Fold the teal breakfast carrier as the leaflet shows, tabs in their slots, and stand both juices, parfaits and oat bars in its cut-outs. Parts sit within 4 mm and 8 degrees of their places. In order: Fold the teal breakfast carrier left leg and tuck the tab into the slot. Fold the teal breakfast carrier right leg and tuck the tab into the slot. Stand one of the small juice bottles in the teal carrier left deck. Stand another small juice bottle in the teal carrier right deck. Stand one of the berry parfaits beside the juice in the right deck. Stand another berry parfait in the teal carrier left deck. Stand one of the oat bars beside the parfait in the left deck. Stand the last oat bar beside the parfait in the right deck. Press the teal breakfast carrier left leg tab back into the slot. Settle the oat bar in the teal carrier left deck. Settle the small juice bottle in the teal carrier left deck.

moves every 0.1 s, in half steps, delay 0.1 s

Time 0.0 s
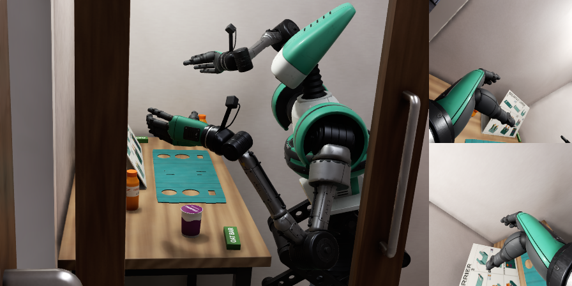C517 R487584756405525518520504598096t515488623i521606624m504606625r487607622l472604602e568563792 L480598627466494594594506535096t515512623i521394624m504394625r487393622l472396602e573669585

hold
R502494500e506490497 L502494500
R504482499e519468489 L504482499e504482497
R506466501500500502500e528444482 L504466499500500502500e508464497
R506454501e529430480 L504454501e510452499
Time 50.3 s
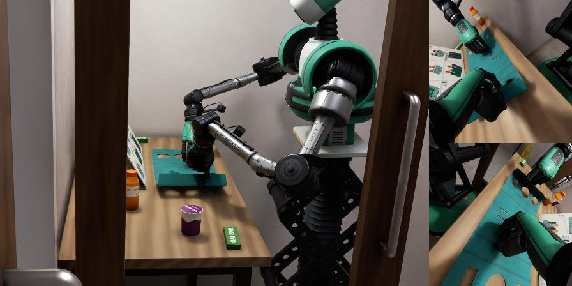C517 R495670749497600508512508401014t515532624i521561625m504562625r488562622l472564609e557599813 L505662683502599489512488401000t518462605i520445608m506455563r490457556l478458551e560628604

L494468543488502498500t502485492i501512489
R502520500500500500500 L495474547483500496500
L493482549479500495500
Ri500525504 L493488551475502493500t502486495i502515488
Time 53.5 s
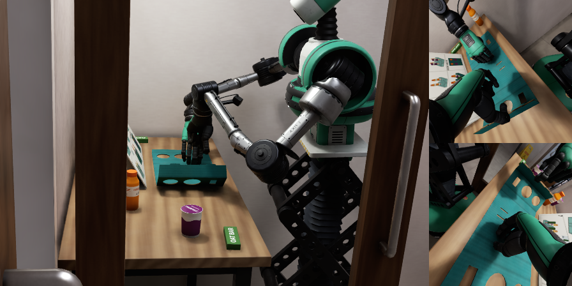C517 R495670749497600507512508401015t515532624i521562625m504562625r488562622l472564609e557599813 L504647696503597475510475404028t516484607i516426607m506456571r490459563l478460556e543625620

R502520498 Lt500498500m500500502r500500502
Ri501522503 Lr500500502
Ri501521504 Ll501500501
Lt500500501i500499502m500500501
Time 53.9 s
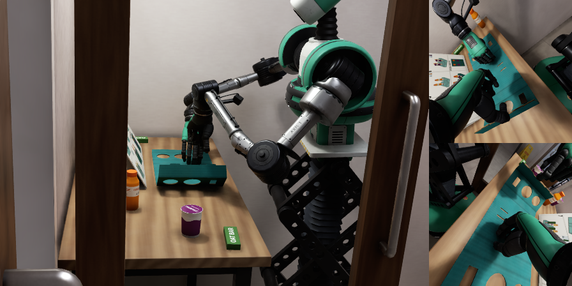C517 R495670749497600507512508401015t515532624i521562625m504562625r488562622l472564609e557599813 L504646696503597476510476404026t516482607i516425607m506456574r490459565l478460558e544625619

Ri501521503 Lt501504508i500492511m499499512r500500503l500501501
Lt502514515i501481516m498490532r499500525l501503514
R502522500 Lt498524515i502478514m498461547r497475550l499492538
Ri500522503 Lt498525508i504483506m498441537r497442550l495460547
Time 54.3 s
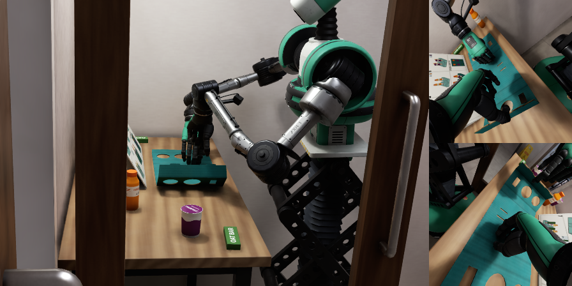C517 R495670749497600507512508401014t515532624i521561626m504562625r488562622l472564609e557599813 L504646696503597476510476404045t518491619i516410622m505452598r490461582l480464568e544625619

Ri500522503 Lt500517501i504493501m500450516r499441528l491439529
Lt500507499i503495499m500475502r500460505l494449506
Lm500491499r500483498l499475495
Ll501491496
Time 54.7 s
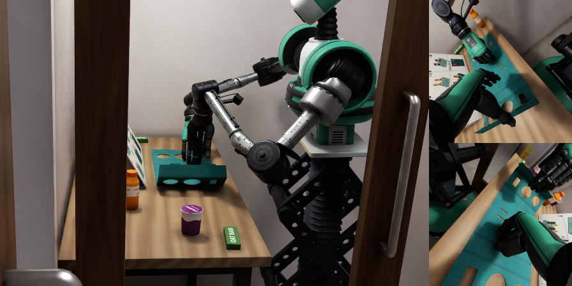C517 R495670749497600507512508401014t515532624i521561626m504562625r488562622l472564609e557599813 L504646696503597476510476404096t516512623i521396625m504396626r488398623l471403606e544625619

L499494494502500500500t499498501i500503501m500500499r500500499
L500486484t499493502i500506502m500503500
R502520500i501522502 L501480476502500500500t499496501i500504501m500505500r500504500l500501501
L502478473502500500500t500494502i500503501m500503501r500503500
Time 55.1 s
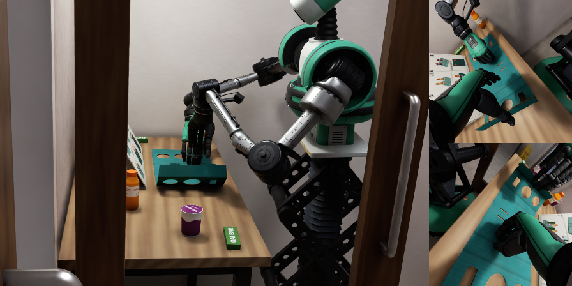C517 R495670749497600507512508401014t515532624i521561626m504562625r488562622l472564609e557599813 L504644693503597477510477403096t515508624i521399626m504396625r487396621l472398604e544624617

L504480471502500500500t500488502i500505501m500504500r500505500l500503502
L503480467504500501500t500498500i500499499m500504500
L505482451506500501500t500500499i500499499m500504500r500504500l500503501
L507486424508500501500i500500499m500503500r500503500
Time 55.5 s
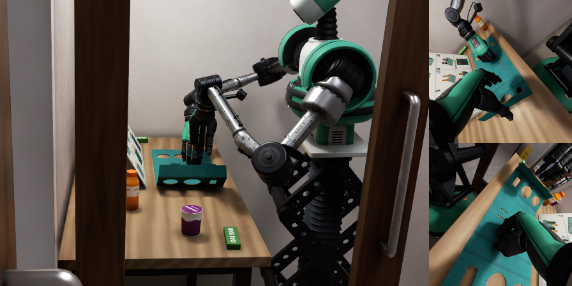C517 R495670749497600507512508401015t515532624i521562625m504562625r488562622l472564609e557599813 L505639686502598480511480403085t515502626i521403626m504401625r487401621l473402606e546624612

L510498404512500500500m500502500
Ri500520503 L513514395514500502500i500499500
L510540412514500502500t500495501i500503500m500503500l499497499
L504572445510500501500t500499500i500501500m500501500
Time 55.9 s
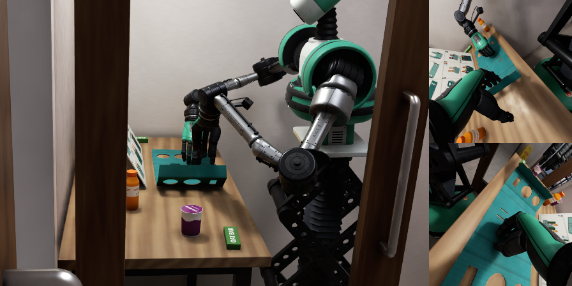C517 R495670749497600507512508401015t515532624i521562625m504562625r488562622l472564609e557599813 L508640666500599490511490401085t515503625i521402626m504404625r488404621l473406607e560622596

L499592476506500499500t500497500
L497598496504500499500t500494500i500501500m500501500e540520508
Ri501520503 L495574519504500499500t500502500i500500499m500499500
L492532544508500501500
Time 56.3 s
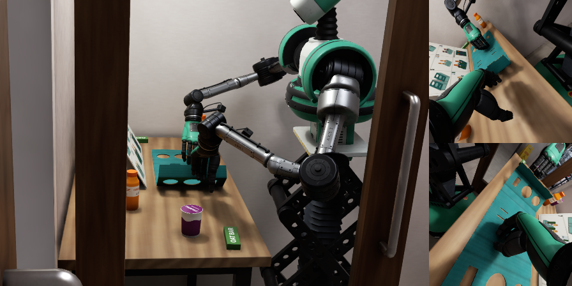C517 R495670749497600507512508401015t515532624i521562625m504562625r488562622l472564609e557599813 L508659662501600495511495401078t515498625i521405626m504405625r488404621l472403606e573623592

L490492558512500502500
L490470560519500503500i500499500
L490468560523500503500
L489480564525500503500m500498500
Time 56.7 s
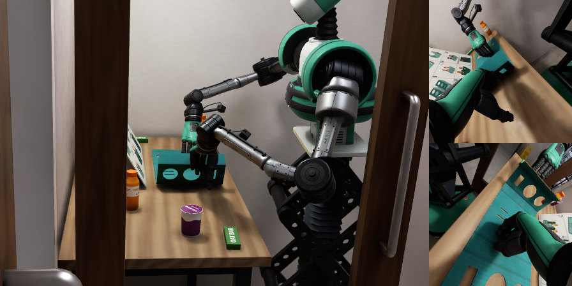C517 R495670749497600507512508401015t515532624i521562625m504562625r488562622l472564609e557599813 L507657675499600506511507401083t515503625i521404625m504405626r488404621l472403606e571628598

L489496566527500502500
Ri501519503 L489510566525500505500m500497499
L489524564523500505500
L491536562523500503500
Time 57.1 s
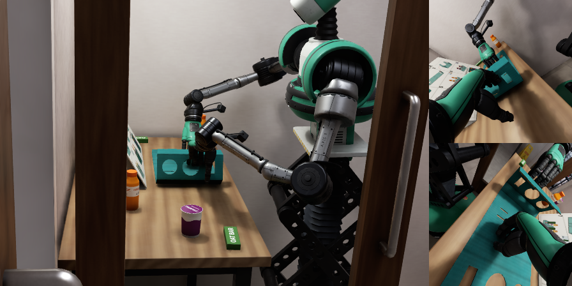C517 R495670749497600507512508401015t515532624i521562625m504562625r488562622l472564609e557599813 L505657689497597525510525404083t515503625i521404625m504405625r488404621l472403606e571632605

L492542554523500503500t500501500i500501500m500501500
Ri501518503 L492542546525498503500t500496501i500502501m500502501
L495532533523498503500t500489501i500507501m500503501r500503500l500503501
L497518521517500504500t501480501i500511501m500504501
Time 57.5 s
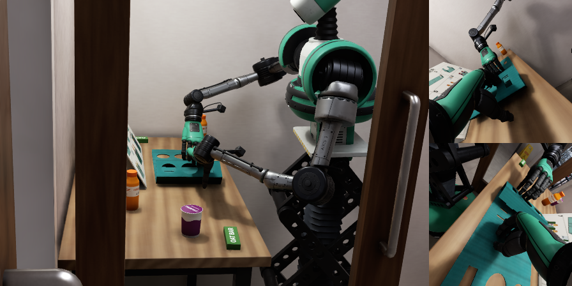C517 R495670749497600507512508401015t515532624i521562625m504562625r488562622l472564609e557599813 L503664701496591542511542410079t515501625i521407626m504407625r488404621l472403606e574637613

L495508511512500502500t501482500i500510500m500504500r500505500l500504502
Ri500517504 L497504507508500501500t501477497i500512499m500507499r500504500
L497500508506500501500t500487497i500509499m500508499r500505500l500504502
L496498513504500499500t499511499i500497499m500503500r500506500l500504501
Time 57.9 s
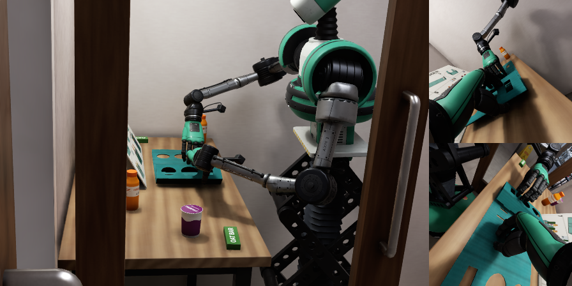C517 R495670749497600507512508401014t515532624i521561626m504562625r488562622l472564609e557599813 L503665704494586550510550414046t516478625i521420626m504414625r488409621l472408608e576638616

L494492517t499517500i500493500m500499501r500504500l500504501
Ri501519502 L493490523496500499500t499518499i500490500m500497501r500501500l500501500
L494490527488500500500i500497500m500499501r500501500l500501500
Ri501519501 L494490529481500497500t500506499i500497500m500496500r500498500l500494498
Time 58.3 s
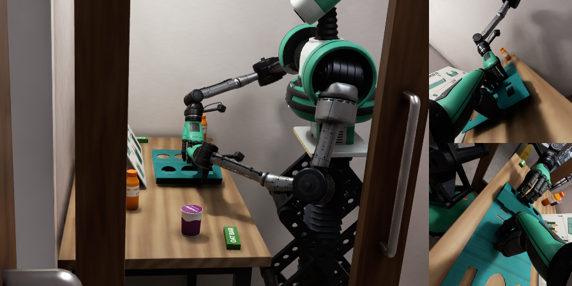C517 R495670749497600507512508401014t515532624i521560626m504562625r488562622l472564609e557599813 L503664708494587549510550414067t515496624i521413625m504415625r488414621l473416611e575639617

Ri501519502 L493492525481500497500t500504500i500496500m500493500r500495500
L495496521484500498500m501492500l500493498
L497500519484500498500t499502500i500495500m501491500r500494500l499491497
R502520500 L496502517481500497500m500496500l499493498
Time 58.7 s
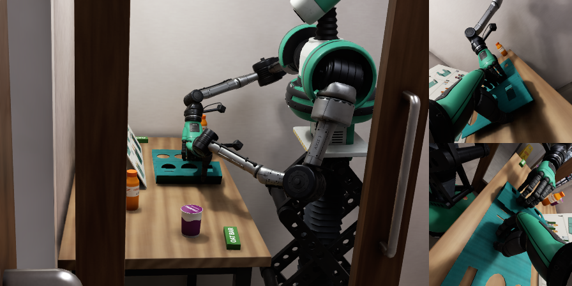C517 R495670749497600507512508401014t515532624i521561625m504562625r488562622l472564609e557599813 L502663712496593537510538408081t515504624i521408625m504407625r488409621l474411609e569638620

Ri500519503 L496504517475500495500i500497500r500497500l499494498
L497510519469500494500t500498501i500498500m500501500
L496510515471500496500t500497501m500501500r500499500
Lt500495501
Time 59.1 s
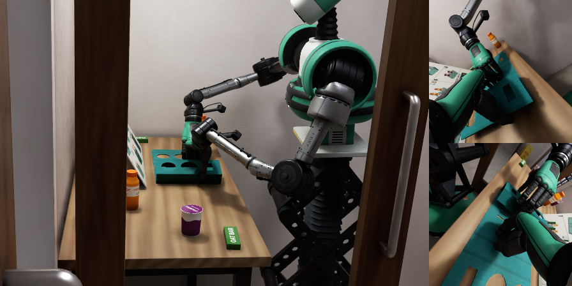C517 R495670749497600507512508401014t515532624i521561625m504562625r488562622l472564609e557599813 L502664715498598519511519402088t514507623i521404625m504404625r488405621l472404607e562637623

L496502503t501491502i500502500r500504500l500503501
Lt501486502i500505501m500502500
Ri501520503 Lt501483502i500506501m500503500
Lt500484502
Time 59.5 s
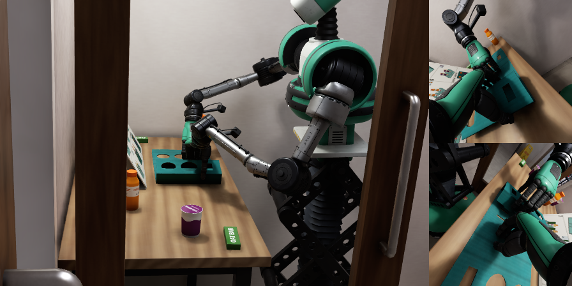C517 R495670749497600507512508401014t515532624i521561625m504562625r488562622l472564609e557599813 L502664715498599515511515402085t515505624i521405626m504405625r488407621l473410609e559636625

Lt500487501
L499502504498500498500t500489501r500503500l499498500
L499504506
L497504507t500490501
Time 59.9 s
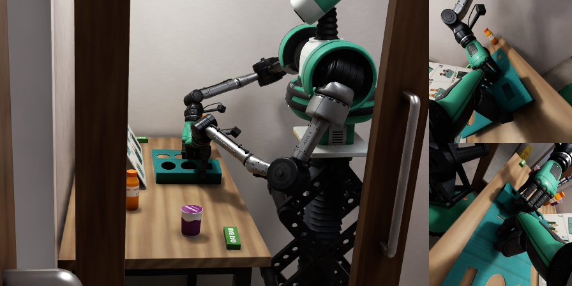C517 R495670749497600507512508401014t515532624i521561625m504562625r488562622l472564609e557599813 L502664715498599514511514402081t515502624i521407626m504406625r487408621l473409608e559636625

L497504507i500502500
L499504506498500498500
Ri501521503 L499504506
L499504508
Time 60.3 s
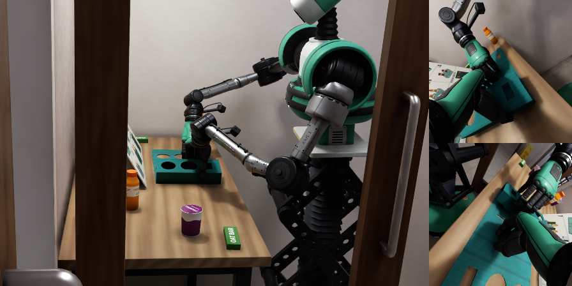C517 R495670749497600507512508401014t515532624i521561625m504562625r488562622l472564609e557599813 L502664716499599512511512401081t514503624i521407626m504407625r487408621l472408608e558636626

L499504506500500500500
hold
hold
L499506504498500498500t500490501
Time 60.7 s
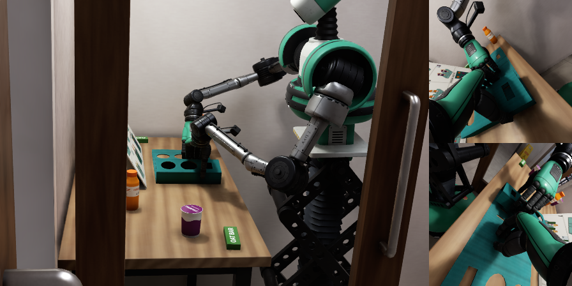C517 R495670749497600507512508401014t515532624i521561625m504562625r488562622l472564609e557599813 L502664716499599512511512401082t514503624i521407626m504407625r487408621l472408608e558636626

L499508504494500499500t500491501i500501500
Ri500521503 L499508504494500499500
L499508504493502497500m500499500
L499508504493500497500
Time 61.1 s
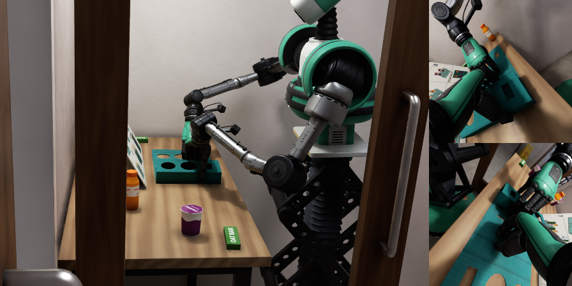C517 R495670749497600507512508401014t515532624i521561625m504562625r488562622l472564609e557599813 L502665717499600507511507401082t514503624i521407626m504407625r487408621l472408608e557635627

L499508504494500499500t500492501
Ri501522503 L499508504494500499500e486492498
L499508504493500497500e481490495
Le489494495
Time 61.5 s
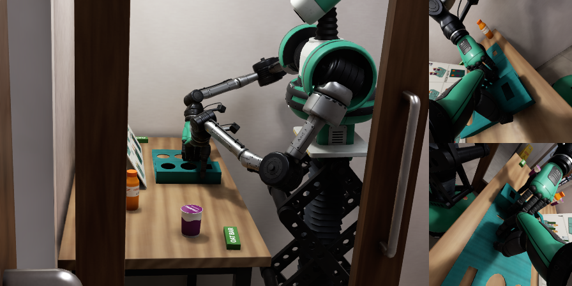C517 R495670749497600507512508401014t515532624i521561625m504562625r488562622l472564609e557599813 L502666717500600502512502401082t514503624i521407626m504406625r487408621l472408608e554634628

hold
Ri501521503
hold
Lt501491501m500501500
L499504504t501490501i500502500
L497504507t501489502r500503501
